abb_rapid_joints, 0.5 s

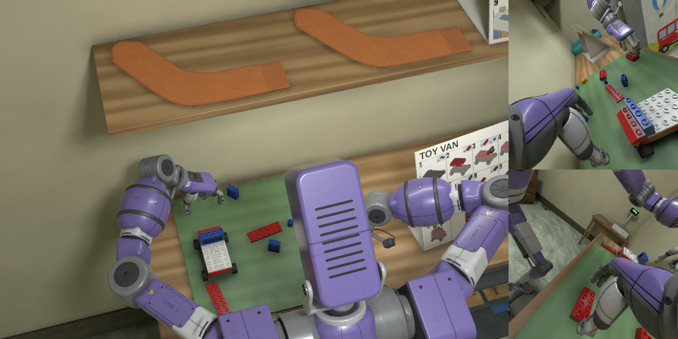R joints 137 61 -125 131 105 -37 -39, 354 -112 834, 0 0 -100, -5 100 0, 74, tips 15 2 125, 24 91 125, 6 91 125, -10 40 66. L joints 109 43 -71 72 109 -77 -59, 587 174 892, 0 0 -100, -10 100 0, 50, tips 15 -2 125, 15 -91 125, 6 -43 74, -10 -40 66. Torso joints 345. Base. Camera -371 313 2361, 57 -16 -81, -28 -96 0
T_ROB_R: MoveAbsJ [137.0,61.0,-124.6,130.5,105.0,-37.1,-38.8], vmax, fine, tool0;
T_ROB_R: g_MoveTo 74.1;
T_ROB_R: Set_thumb [15.2,1.9,124.5];
T_ROB_R: Set_index [23.6,91.0,125.2];
T_ROB_R: Set_middle [6.3,91.0,125.1];
T_ROB_R: Set_ring [-9.9,40.2,66.1];
T_ROB_L: MoveAbsJ [109.0,42.7,-71.0,71.9,109.1,-76.7,-59.4], vmax, fine, tool0;
T_ROB_L: g_MoveTo 49.9;
T_ROB_L: Set_thumb [15.3,-2.4,124.6];
T_ROB_L: Set_index [15.3,-91.3,125.3];
T_ROB_L: Set_middle [6.2,-43.3,74.1];
T_ROB_L: Set_ring [-9.7,-40.2,65.9];
Set_torso [345.1];
Set_base [0.0,0.0,0.0];

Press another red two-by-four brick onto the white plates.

T_ROB_R: MoveAbsJ [130.6,60.7,-122.5,128.8,100.9,-35.9,-38.8], vmax, fine, tool0;
T_ROB_R: g_MoveTo 45.1;
T_ROB_R: Set_thumb [15.3,11.9,124.5];
T_ROB_R: Set_index [23.6,78.0,125.2];
T_ROB_R: Set_middle [5.8,79.6,125.1];
T_ROB_R: Set_ring [-9.9,40.2,65.4];
T_ROB_L: MoveAbsJ [108.9,42.6,-71.1,71.8,109.0,-76.7,-59.5], vmax, fine, tool0;
T_ROB_L: Set_thumb [15.3,-2.6,124.6];
T_ROB_L: Set_index [15.4,-91.1,125.3];
T_ROB_L: Set_middle [6.3,-43.4,73.9];
T_ROB_L: Set_ring [-9.8,-40.8,65.2];
Set_torso [346.4];
